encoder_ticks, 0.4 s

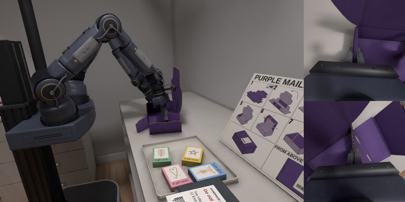R joints -24 58 -16 88 -31 37 75, 554 -113 38, 18 -16 -97, -58 -81 3, 2. L joints -39 63 -37 103 -25 -11 40, 578 78 39, 59 -8 -80, -13 -99 0, 9. Torso joints 510. Base. Camera 355 -976 387, 14 95 -28, 98 -17 -8
1774,2705,1869,3047,1694,2465,2900,2,1604,2761,1631,3225,1762,1922,2508,9,510,0,0,2048

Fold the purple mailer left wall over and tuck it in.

1774,2704,1869,3049,1694,2461,2901,0,1609,2801,1627,3216,1778,1900,2509,9,510,0,0,2048
